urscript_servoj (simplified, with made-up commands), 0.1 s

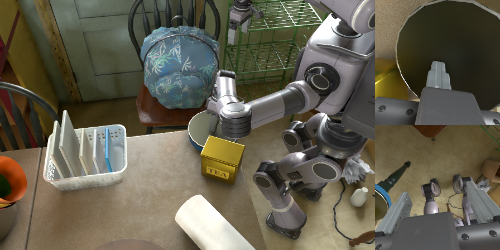R joints 102 0 -80 70 -82 103 -108, 446 25 992, 0 0 -100, 0 -100 0, 94. L joints 105 69 -121 127 74 -91 63, 331 373 810, -2 35 -94, 7 -93 -35, 0. Torso joints 287. Camera -112 1125 1823, 40 -53 -75, -80 -60 -1
right: servoj([1.7764, 0.0034, -1.4003, 1.2186, -1.4332, 1.7997, -1.8928])
right: rq_move(0)
left: servoj([1.8333, 1.2026, -2.1129, 2.2122, 1.2975, -1.5913, 1.0983])
left: rq_move(255)
set_torso([0.287])

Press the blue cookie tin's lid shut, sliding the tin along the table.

right: servoj([1.7805, -0.0014, -1.3985, 1.2082, -1.4310, 1.8041, -1.8973])
left: servoj([1.8301, 1.2135, -2.1119, 2.2077, 1.3025, -1.5806, 1.0829])
set_torso([0.285])
